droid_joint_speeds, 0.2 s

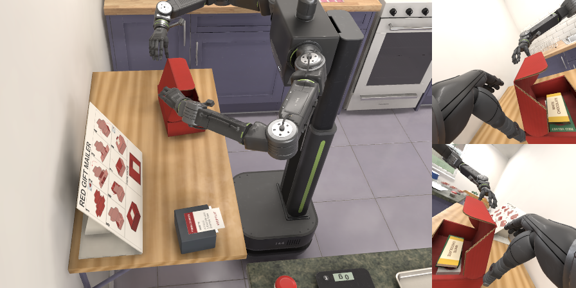R joints 73 52 -78 84 144 -52 -62, 548 -137 193, -6 54 -84, 33 80 50, 81, tips 12 -10 103, 18 89 104, 3 89 106, -10 90 102, -23 85 87. L joints 73 65 -82 105 136 -30 -48, 516 142 194, 7 -54 -84, -52 70 -49, 81, tips 13 11 103, 18 -89 104, 3 -90 105, -11 -90 102, -24 -88 86. Torso joints 820. Base. Camera 565 1305 1200, -12 -68 -72, -99 12 5

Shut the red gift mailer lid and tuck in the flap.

[-0.06, -0.21, 0.07, 0.14, -0.25, 0.20, 0.23, 0.00, 0.000, 0.000, 0.000, 0.000, 0.000, 0.000, 0.000, 0.000, 0.000, 0.000, 0.000, 0.000, 0.000, 0.000, 0.000, 0.16, -0.27, -0.20, 0.05, -0.35, 0.28, 0.41, 0.00, 0.000, 0.000, 0.000, 0.000, 0.000, 0.000, 0.000, 0.000, 0.000, 0.000, 0.000, 0.000, 0.000, 0.000, 0.000, 0.000, 0.000, 0.000, 0.00]
